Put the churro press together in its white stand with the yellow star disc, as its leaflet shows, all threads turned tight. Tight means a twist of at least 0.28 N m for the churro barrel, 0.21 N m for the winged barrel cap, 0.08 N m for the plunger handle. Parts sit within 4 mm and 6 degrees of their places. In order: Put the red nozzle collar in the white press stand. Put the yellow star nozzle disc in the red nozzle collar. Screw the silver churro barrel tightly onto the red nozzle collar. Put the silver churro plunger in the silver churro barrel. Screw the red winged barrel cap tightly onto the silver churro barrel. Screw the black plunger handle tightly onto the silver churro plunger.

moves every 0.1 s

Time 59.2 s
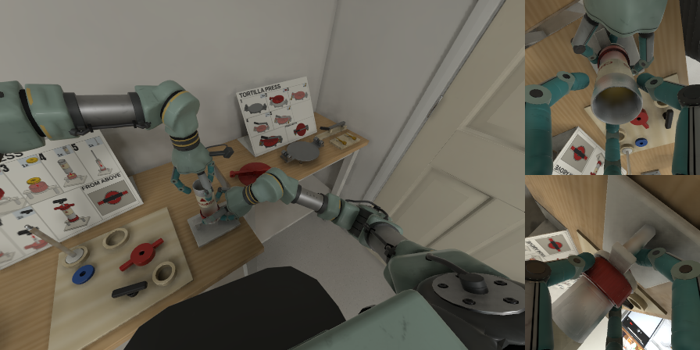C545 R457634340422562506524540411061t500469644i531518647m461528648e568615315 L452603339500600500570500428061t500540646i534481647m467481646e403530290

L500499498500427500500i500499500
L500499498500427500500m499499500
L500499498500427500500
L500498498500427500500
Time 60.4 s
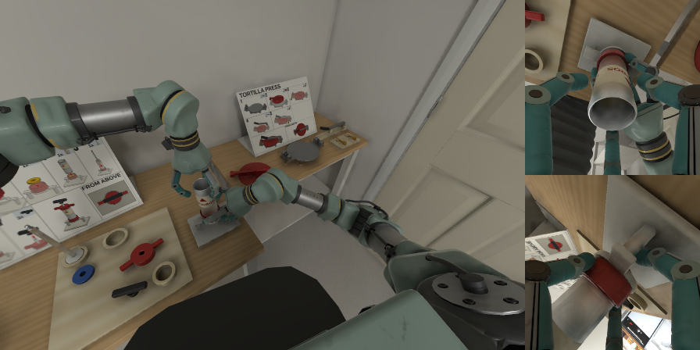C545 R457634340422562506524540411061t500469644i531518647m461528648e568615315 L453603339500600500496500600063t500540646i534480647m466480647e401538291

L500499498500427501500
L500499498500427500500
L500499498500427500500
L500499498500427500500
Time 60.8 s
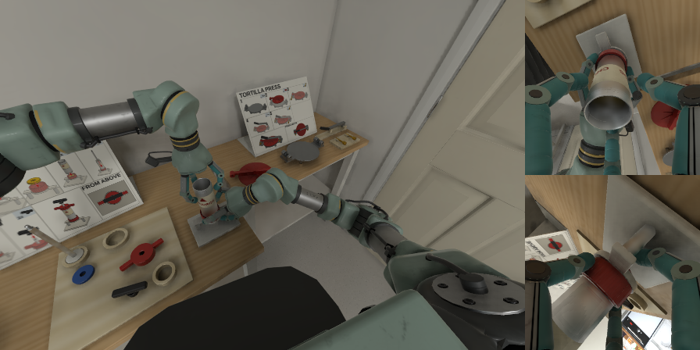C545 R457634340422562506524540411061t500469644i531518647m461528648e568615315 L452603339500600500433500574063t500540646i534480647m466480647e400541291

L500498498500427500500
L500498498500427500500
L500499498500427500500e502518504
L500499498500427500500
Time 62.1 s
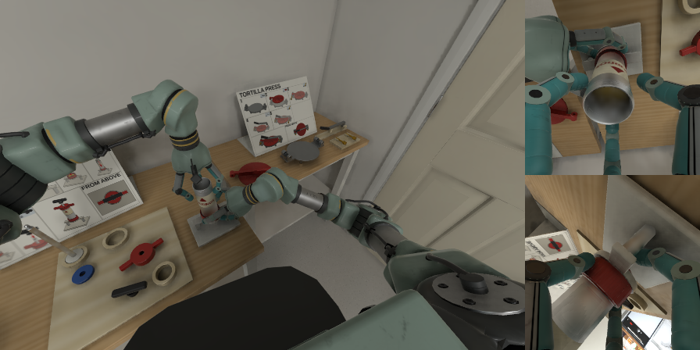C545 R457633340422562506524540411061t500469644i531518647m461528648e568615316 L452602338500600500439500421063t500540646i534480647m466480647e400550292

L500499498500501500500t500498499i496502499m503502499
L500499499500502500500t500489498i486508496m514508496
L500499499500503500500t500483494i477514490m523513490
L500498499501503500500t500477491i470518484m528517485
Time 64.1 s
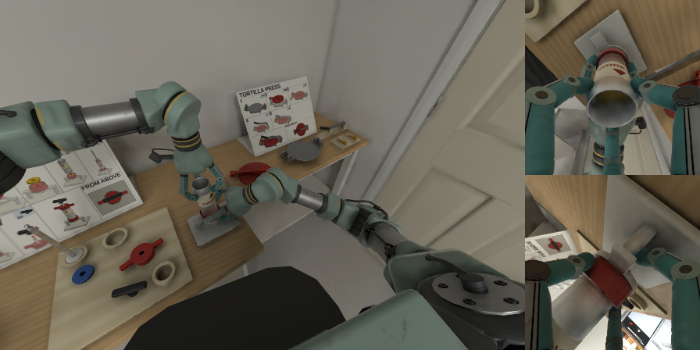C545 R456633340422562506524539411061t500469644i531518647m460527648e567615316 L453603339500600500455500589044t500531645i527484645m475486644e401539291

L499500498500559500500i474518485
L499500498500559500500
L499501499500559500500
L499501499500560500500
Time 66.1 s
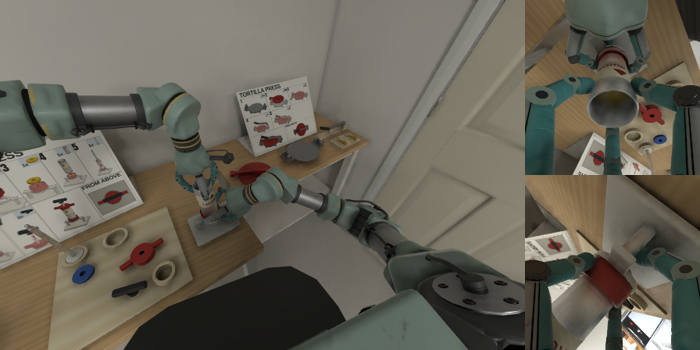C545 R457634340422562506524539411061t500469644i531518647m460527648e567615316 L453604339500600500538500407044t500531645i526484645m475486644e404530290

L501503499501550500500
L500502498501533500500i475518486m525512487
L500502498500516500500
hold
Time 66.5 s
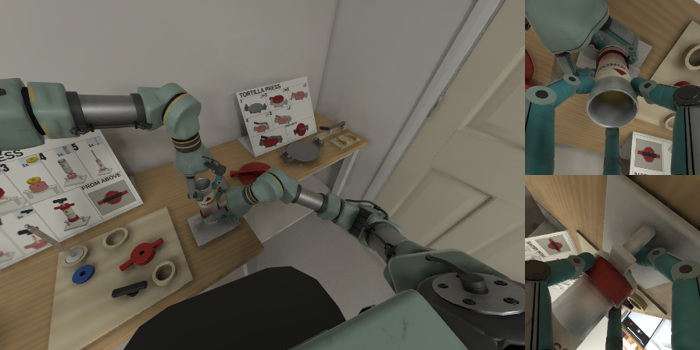C545 R457634340422562506524539411061t500469644i531518647m460527648e567615316 L453604339500600500495500400044t500531645i527485645m476485644e404529290

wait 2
L500500498t500485495i480513491m519510492
L500501498t500495499i493505498m507503498
Lt500501500i501500500m499500500
L501501498500497500500t500502500i501499500m498499500
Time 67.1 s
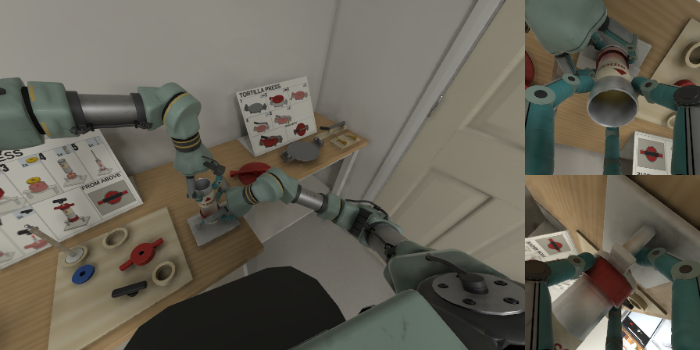C545 R457634340422562506524540411061t500469644i531518647m460527648e567615316 L453604339500600500494500400048t500533645i529484645m474485644e404529290

L501500498500479500500t500503500i502499500m498498500
L501499498500459500500t500503500i502499500m498498500
L500498498500442500500i502499500
L500498497500435500500
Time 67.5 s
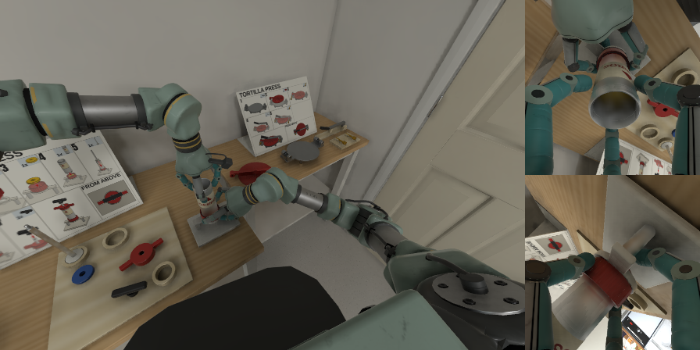C545 R457633340422562506524540411061t500469644i531518647m461528648e567615316 L453604339500600500536500407053t500536645i531483645m472483644e404529290

L500498497500433500500i501499500m497499500
L500498498500432500500t500501501i502498501m496498501
L500498498500432501500t500502501i503498501m495498502
L500498498500432501500t500502501
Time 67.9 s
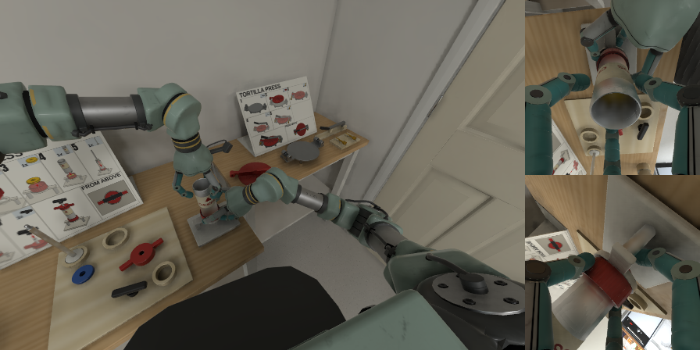C545 R457633340422562506524540411061t500469644i531518647m461528648e568615316 L453604338500600500589500455059t500538646i533481646m468481646e404530290

L500497498500432501500t500502501m497499501
L500497498500431500500
L500497498501431500500i501499500
L500498498501431500500
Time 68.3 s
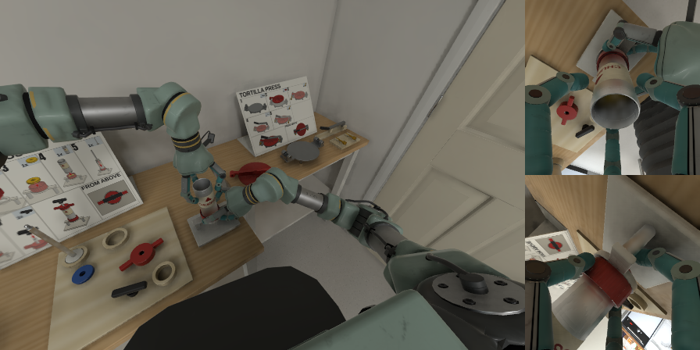C545 R457633340422562506524540411061t500469644i531518647m461528648e567615316 L453603338500600500596500528062t500539647i534481646m466481646e403531290

L500498498500432500500
L500498498500432500500
L500498499500432500500
L500498498500435500500
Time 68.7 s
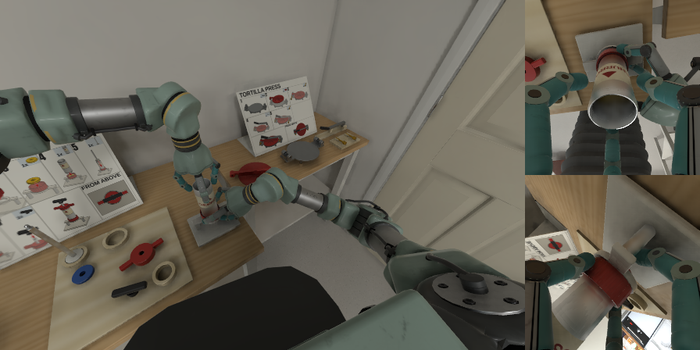C545 R457633340422562506524540411061t500469644i531518647m461528648e568615316 L453603338500600500552500586063t500539647i534480646m466481646e402533290

L500498498500452500500
hold
hold
hold
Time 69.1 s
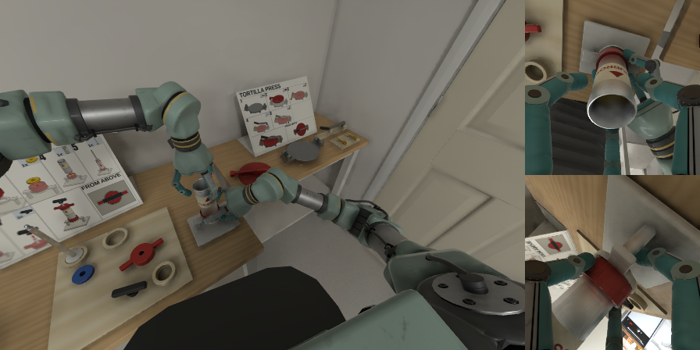C545 R457633340422562506524540411061t500469644i531518647m461528648e568615316 L453603338500600500522500598063t500539647i534480646m466481646e402534290

hold
hold
Lt500491500i493504500m507504500
L500499498500501500500t500497500i497502500m503501500
L500499498500502500500t500489497i487508496m514508496
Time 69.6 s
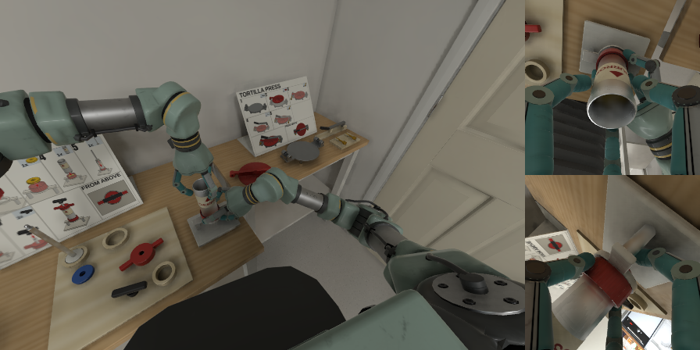C545 R457633340422562506524540411061t500469644i531518647m461528648e568615316 L453603338500600500522500598053t500534647i530483646m470483646e402534290

L500499498500503500500t500495500i496502500m504502500
L500498498500503500500m499499501
L500499498500503500500t500496499i494503499m507504498
L500502498500511500500t500486494i481512492m521512491
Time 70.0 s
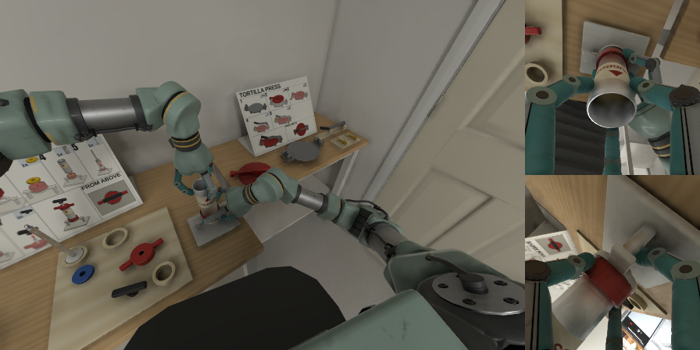C545 R457633340422562506524540411061t500469644i531518647m461528648e568615316 L453603338500600500524500597048t500530647i527483646m471483647e402534290

L500504498500526500500t500477489i471518483m532518482
L500504497500541500500i471518484m531517483
L500504497500550500500
L500504496500554500500m530516484
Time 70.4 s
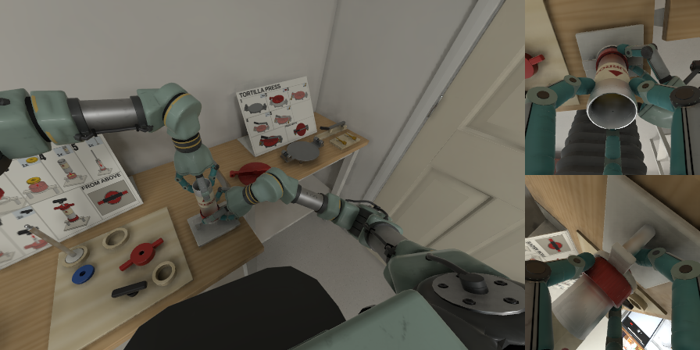C545 R457634340422562506524540411061t500469644i531518647m461528648e567615316 L453604338500600500562500579044t500529645i526484645m473485645e402533290

L500504496500555500500
L499504496500550500500m530515484
L499504497500542500500
L499504497500534500500
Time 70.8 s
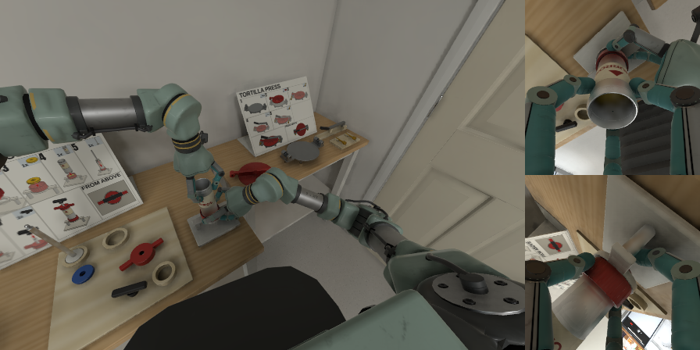C545 R456634340422562506524540411061t500469644i531518647m461528648e567615316 L453604338500600500593500537044t500530645i526485645m474485645e403532290

L499505497500529500500
L499505497500527500500
L499505497499526500500
L499505497499526500500
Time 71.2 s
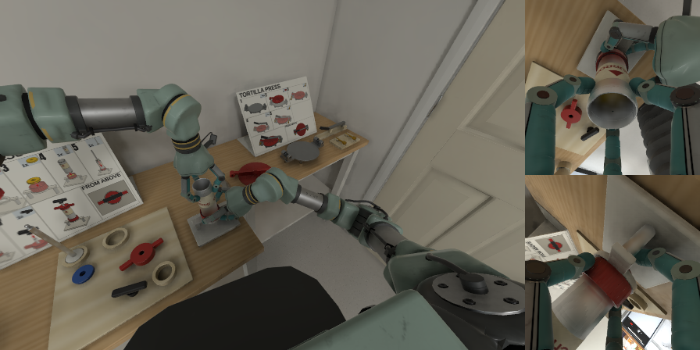C545 R456634340422562506524540411061t500469644i531518647m461528648e567615316 L453604338500600501600500509044t500530645i526485645m474485645e403531290

L499505497499525500500
L499505497500526500500
L499505497500526501500
L499505497500526501500m530514485
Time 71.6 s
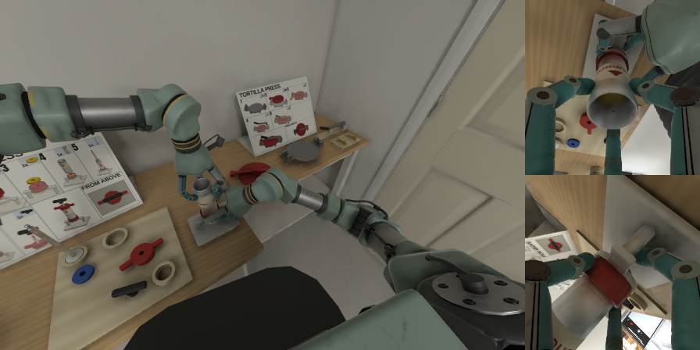C545 R456634340422562507524540411061t500469644i531518647m460528648e567615316 L453604338500600501598500481044t500530645i525484645m473487645e403531290

L499505497499526501500
L499506497499524500500i474520484m532511485
R499498498500500500500 L499499498500493500500
Li476522485m533509485
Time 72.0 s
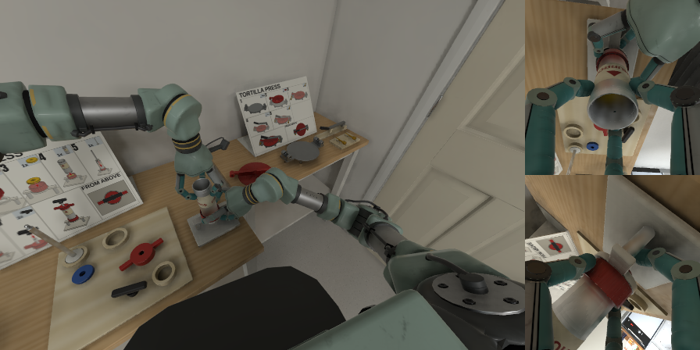C545 R456634340422562507523540411061t500471643i531518647m459528649e567615316 L453604338500600500595500469044t500530645i524483645m473487645e403530290

R499498498t500491505
Rt500486506
Rt500485506 L500499499
Rt500487503 Lt500488496i484510494m515507494
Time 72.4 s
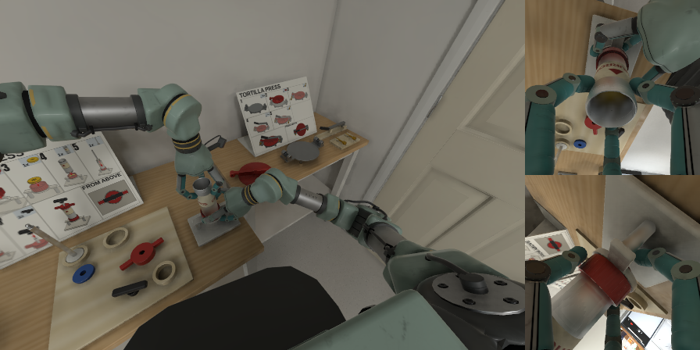C544 R461631342422562507523539411066t500457649i531518647m464523648e571613317 L458601341500600501597500477044t500530645i528486645m476485645e408528293

Rt500500499 Lt500499500i498499500m499501500
Rt500507497 L500498499t500501500i499499500m497500500
Rt500510497 Lt500502500i501498500m497499500
Rt500506498 Lt500503500i501498500m497499500
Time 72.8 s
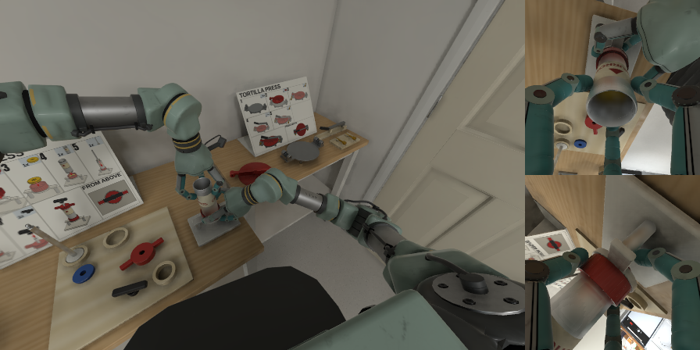C544 R460631342422562507524539411063t500461647i531518647m464523648e571613318 L458601341500600501597500477050t500533646i530484646m473484645e408528293

R500499499500500500500t500505499 Lt500505500i504497500m495497501
Rt500507498 Lt500506500i504497500m495497501
Rt500509498 Lm495497501
Rt500511497 Li502499501
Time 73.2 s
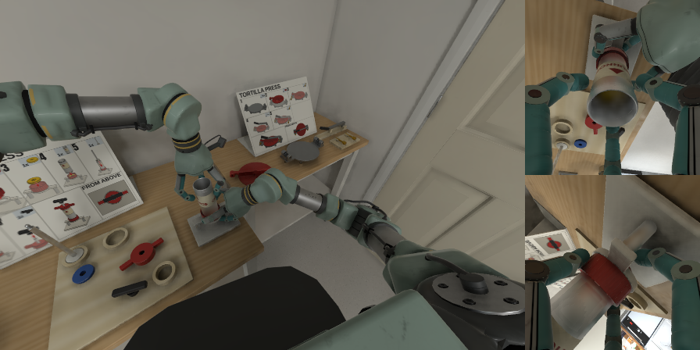C544 R460631342422562506524539411062t500463647i531518647m464523648e571613317 L458601341500600501597500477061t500539646i534481646m467481646e408528293

Rt500513497 Lt500501501
Rt500506498m502498500
Rt500486500m488507500
Rt500475499m482509499
Rt500473498m482509498
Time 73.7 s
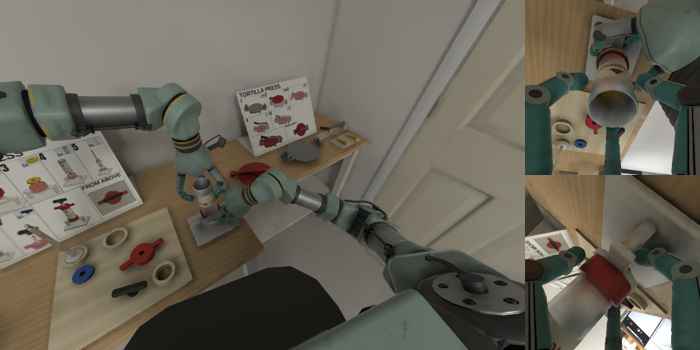C544 R461631342422562506524539411076t500451647i531518647m456528648e571613317 L458601341500600501597500477063t500539647i534480647m466481646e408528292

Rt500491499m496501499
Rt500505501m505496500
Rt500510501m508494500
Rt500508501m506495500
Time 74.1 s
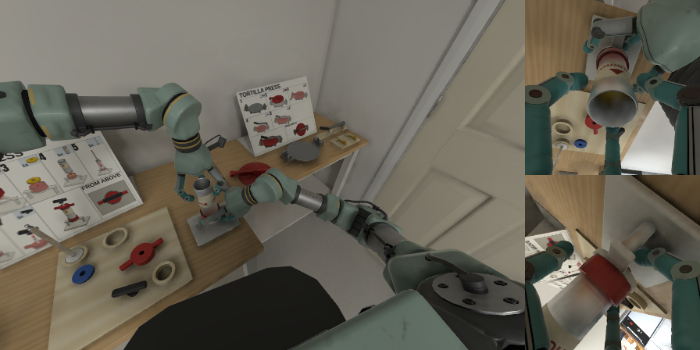C544 R461631342422562507524539411081t500445646i531518647m453528647e571613317 L458601341500600501597500477063t500539647i534480647m466481646e408528293

hold
hold
hold
R501499499 L500487499
L499473498
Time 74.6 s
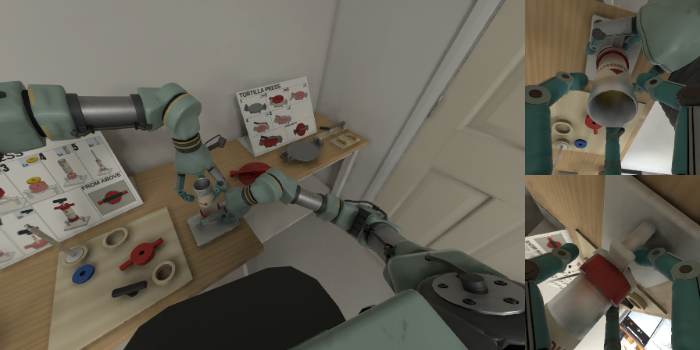C544 R460631342422562507524539411076t500449647i531518647m456526647e571613317 L458601341500600501597500477063t500539647i534480647m466481646e408527292

R502499499500499500500 L495453497503499501500
R502499498 L488443494506497502500
R503499498 L471449487513494504500
L454465481521490506500
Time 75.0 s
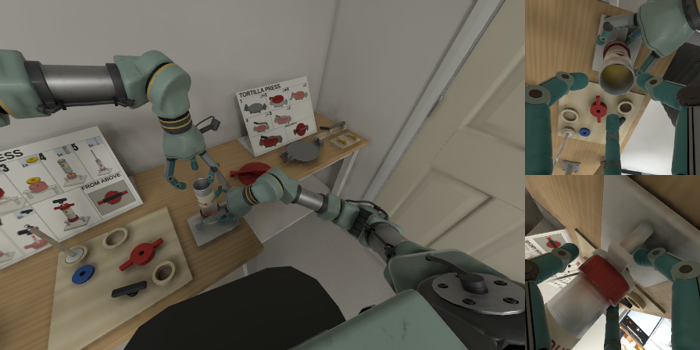C544 R461631341422562506524539411076t500449647i531518647m456525647e572613317 L455586340498600506598503480063t500539647i534480647m466481646e405517287

R501499498 L440484476527488507500
L433497474530487507500
R500499499 L430505472530487505500
L429508472529486503500
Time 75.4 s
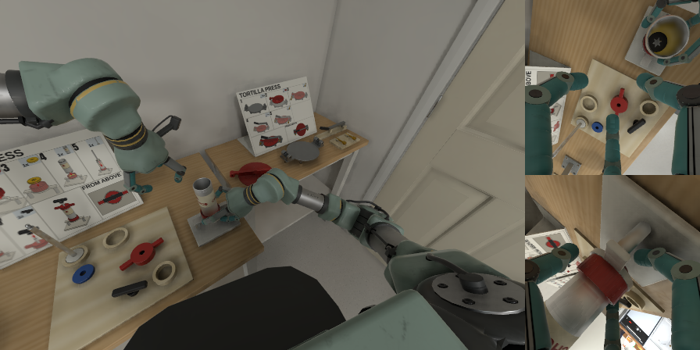C544 R462631341422562506524539411076t500449647i531518647m456525647e573613317 L434582334488593535599514496063t500539647i534480647m466481646e387514271

L428508472524486501500
L426508472517486498500
L425508472508487495500
L424508473500487492500
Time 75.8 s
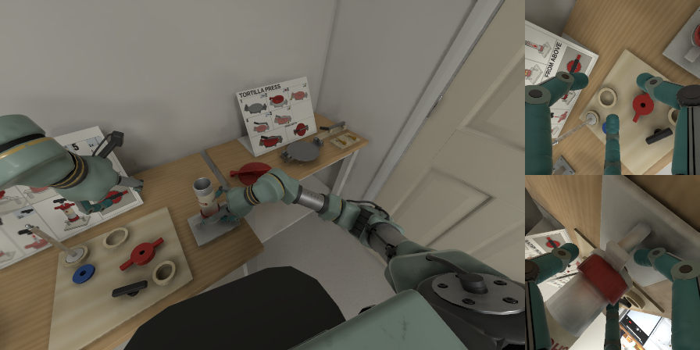C544 R462631342422562506524539411076t500449647i531518647m456525647e573613317 L411585326482583552598512514063t500539647i534480647m466481646e369521250

L424508475491486489500
L424507476484486487500
L426506478478486486500
L430505479474486486500
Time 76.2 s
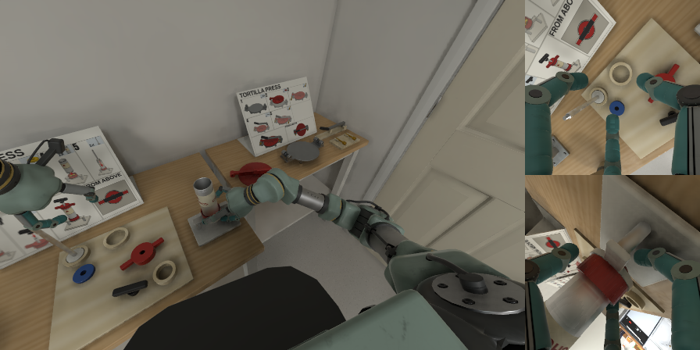C544 R462631342422562506524539411076t500449647i531518647m456525647e573613318 L386588319487591538596503528063t500539647i534480647m466481646e362528234

L435505480473487486500
L441504482474488487500
L452503485478490490500
L465502489483492493500
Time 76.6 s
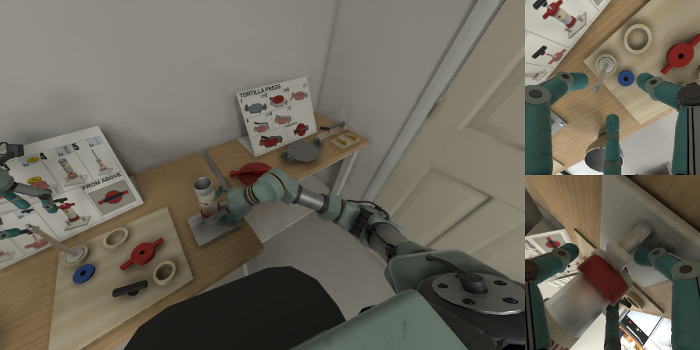C544 R462632342422562506524539411076t500449647i531518647m456525647e573613317 L366591312498600509591498541063t500539647i534480647m466481646e362528236

L479500493
L491499496
hold
hold
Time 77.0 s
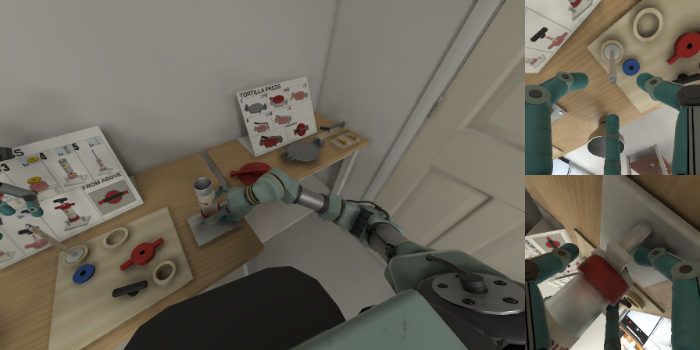C544 R457634340422562505525539411076t500449647i531518647m456525647e569615316 L357593307501600500589499545063t500539647i534480647m466481646e359530236

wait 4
L502498499
R502499499
hold
hold
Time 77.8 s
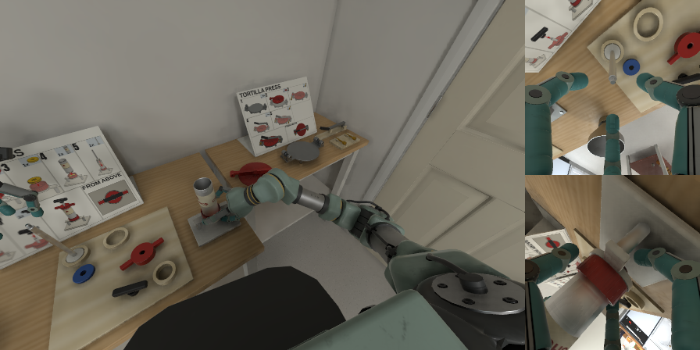C544 R462632342422562506524539411076t500449647i531518647m456525647e573613317 L361591310500600501590500545063t500539647i534480647m466481646e363527239

Rt500515500m513492500
hold
hold
Rt500506499m515491497
Rt500509499m519489496
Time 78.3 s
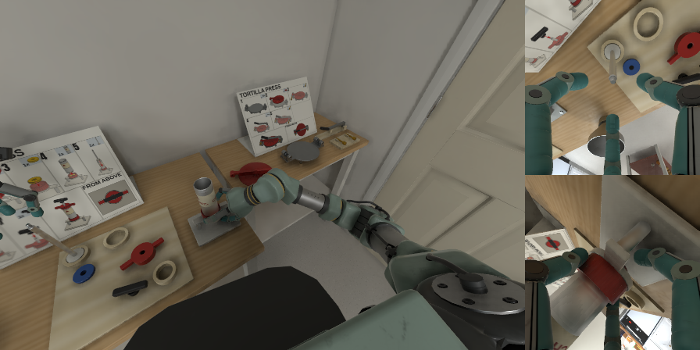C544 R462631342422562506524539411064t500460647i531518647m462522648e573613317 L361591310500600501590500545063t500539647i534480647m466481646e363527239

Rt500512498
Rt500515497
Rt500518495
R502500500t500519494
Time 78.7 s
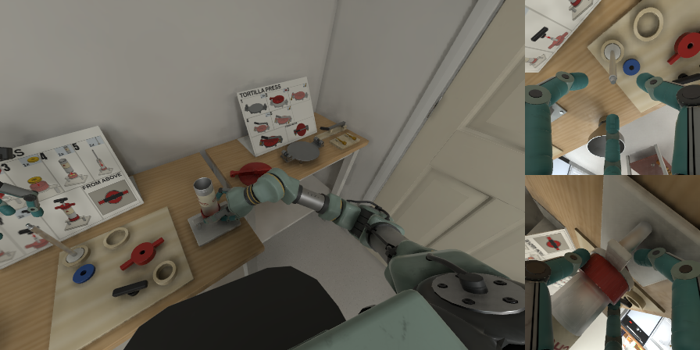C544 R462631342422562506524539411062t500463647i531518647m463524648e573613317 L361591310500600501590500545063t500539647i534480647m466481646e363527239

Rt500520493
hold
hold
hold
L502506500t500491500i492504500m507504501
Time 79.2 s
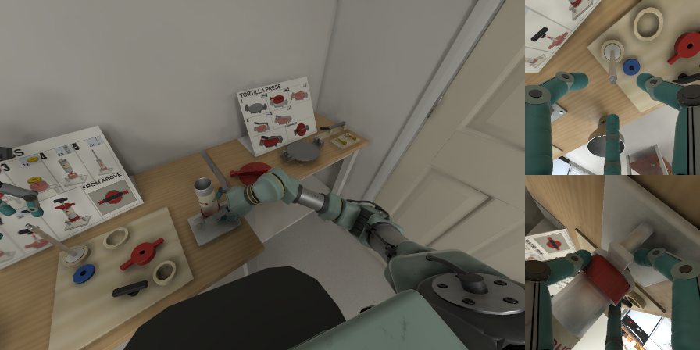C544 R457634340421562505525539411062t500465646i531518647m463525648e569615316 L357593307500600501589500545062t500539647i534481647m466481646e359530236

L501515501499500500500t500498499i497501499m502501500
L501523501t500493498i492505498m508504498
L501526501t500494500i496503500m505503500
L501525501t500496501i497502501m503502501
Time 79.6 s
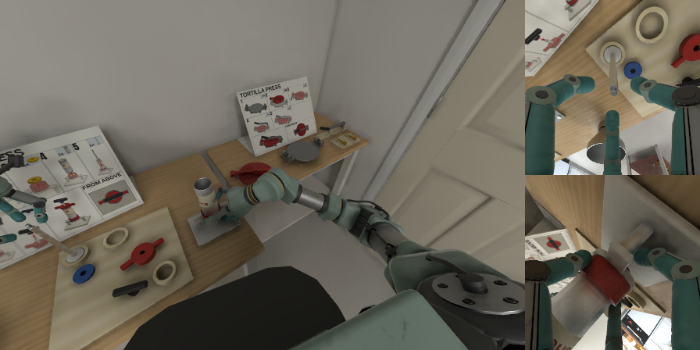C544 R457634340422562505525539411062t500465646i531518647m463525648e569615316 L357601308500600499589500545045t500530646i527485646m473485646e359532238

L501522499t500497501i497501501m502501501
L501514499t500497499i496502499m504502499
Lt500491497i489506496m511506496
Lt500497499i497502499m503502499
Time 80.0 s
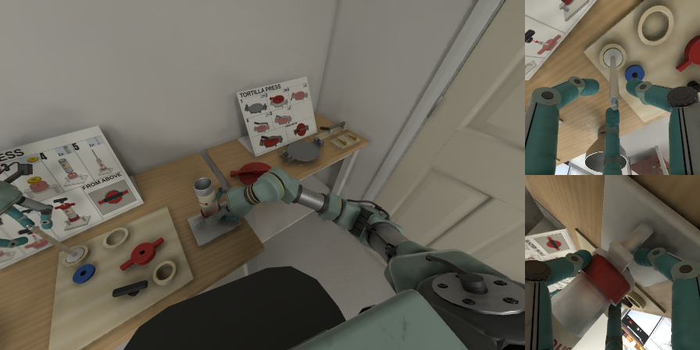C544 R457634340422562505525539411062t500465646i531518647m463525648e569615316 L356606308500600500589500545032t500524645i520488645m480488645e358535238

L502499499t500495499i494504498m506504498
Lt500504502i505497502m495497502
hold
Lm495497502
Lt500496500i498501501m502501501
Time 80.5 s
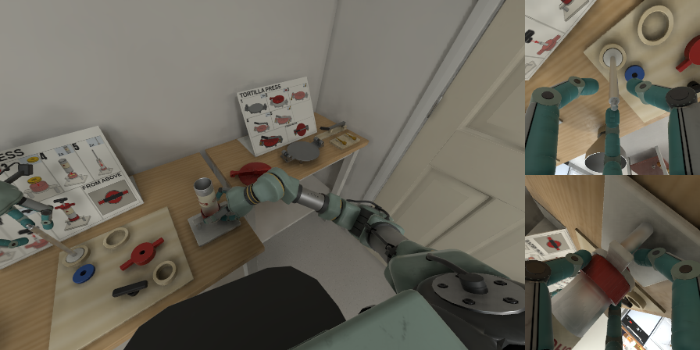C544 R457634340422562505525539411062t500465646i531518647m463525648e569615316 L357606308500600500589500545038t500527647i524486646m477486646e358536238

Lt500495500
Lt500495500m504502500
Lt500495500i496502500m505503500
Lt500495500i496503500
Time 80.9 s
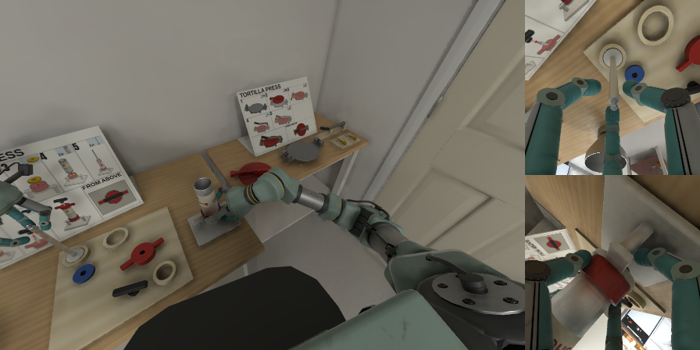C544 R457634340422562505525539411062t500465646i531518647m463525648e569615316 L357606308500600500589500545030t500522647i521488647m480488647e358536238

Lt500495500i496503500m504503500
Lt500495500i496503500m505503500
Lt500495500i495502500
Lt500495500i495502500m505502500
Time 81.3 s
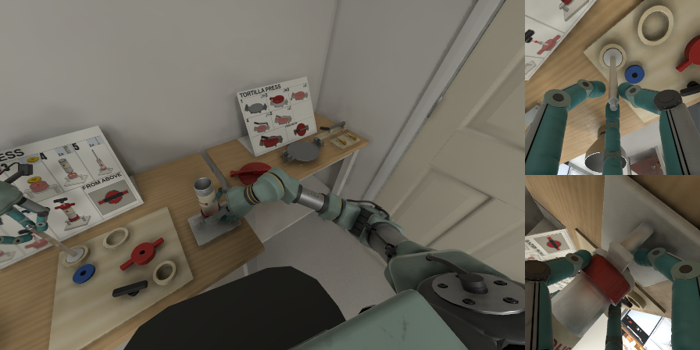C544 R457634340422562505525539411062t500465646i531518647m463525648e569615316 L357606308500600500589500545018t500516647i516491647m485491647e358536238

Lt500495500i495502500m505503500
Li495503500m505503500
Lt500497499i496503498m504502498
Lt500493496i490506494m509505494
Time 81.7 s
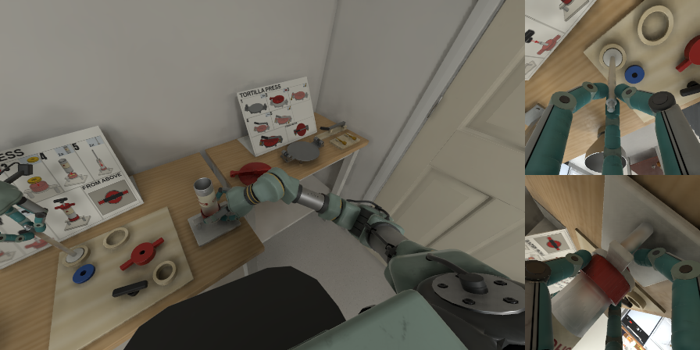C544 R457634340421562505525539411062t500465646i531518647m463525648e569615316 L357606308500600500589500545009t500512647i512493647m489494647e358536238

Lt500489493i486508490m514508490
L502496499m513507492
L502485499t500489494i486508491m514508491
L504471500
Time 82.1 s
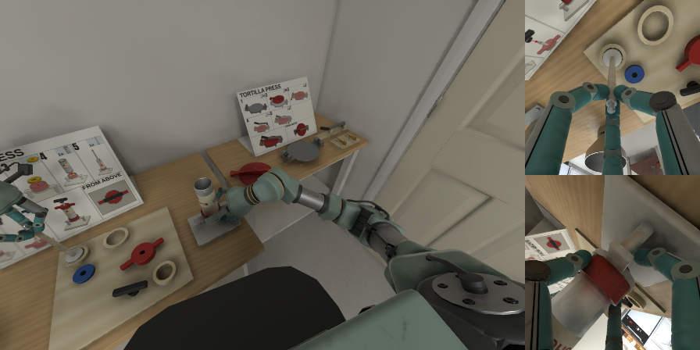C544 R457634340422562505525539411062t500465646i531518647m463525648e569615316 L357605308500600499589500545006t500510646i510494646m490495646e358535238

L514456504500499501500i486509491e509475506
L528446508500498501500
L547446514500497501500
L562451518500496500500
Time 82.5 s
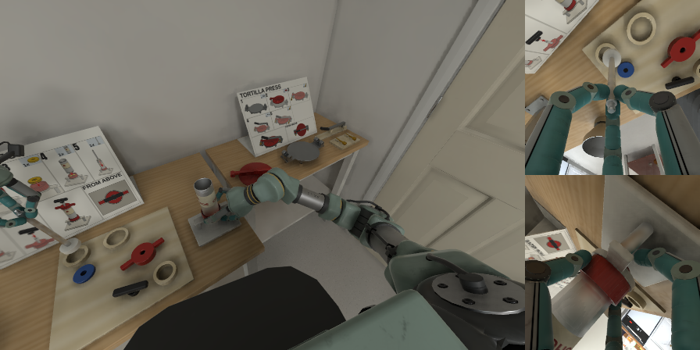C544 R458634340422562505525539411062t500465646i531518647m463525648e569615316 L363591310500600500588500547006t500510646i511494646m490495646e362527240

L571457521500495500500
L574460522500494500500
L575461523500494500500
L575462522500494500500
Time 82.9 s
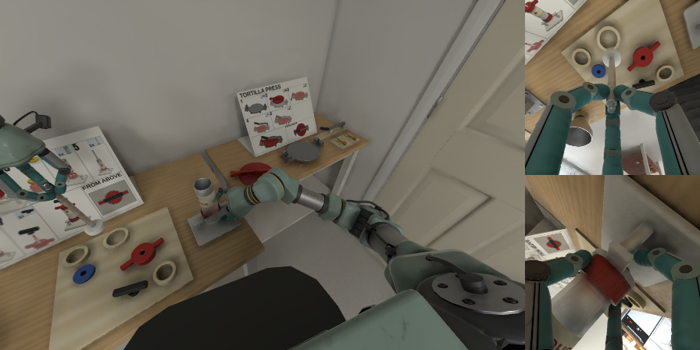C544 R457634340421562505525539411062t500465646i531518647m463525648e569615316 L385578317499600500586501552006t500510646i511494646m490495646e369518249

L575462522500494500500
L575461522500494500500
L575461523500494500500
L575461523500494500500
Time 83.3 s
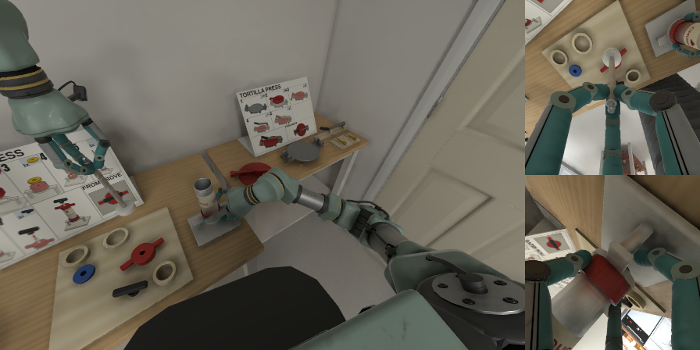C545 R457634340421562505525539411062t500465646i531518647m463525648e569615316 L408566325499600500582501557006t500510646i511494646m490495646e381510260

L575462522500495500500
L575462522500495500500
L575462522500495499500
L574465522500494500500
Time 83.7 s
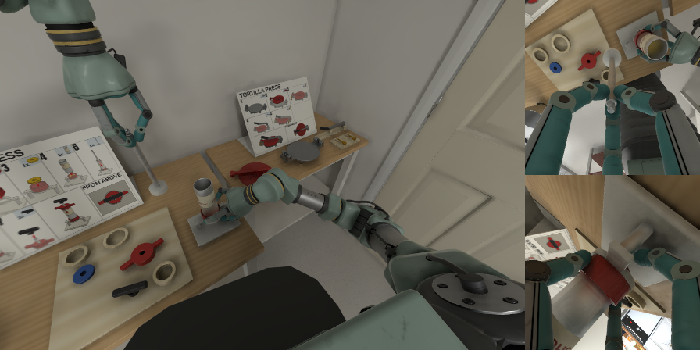C545 R457634340421562505525539411062t500465646i531518647m463525648e568615316 L431555332499600499578501562006t500510646i511494646m490495646e398503271

L569478520501495500500
L561494517501495500500
L542512511
L524521506
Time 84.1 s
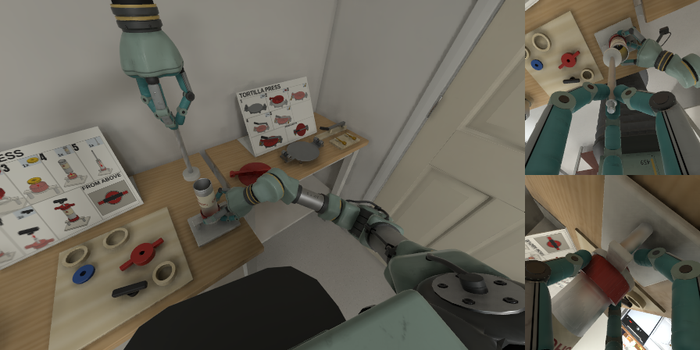C544 R461631342421562506524539411062t500465646i531518647m463525648e572613317 L456548340499600500575501566006t500510646i511494646m490495646e419499281

L509519502
hold
Lm514506491
hold
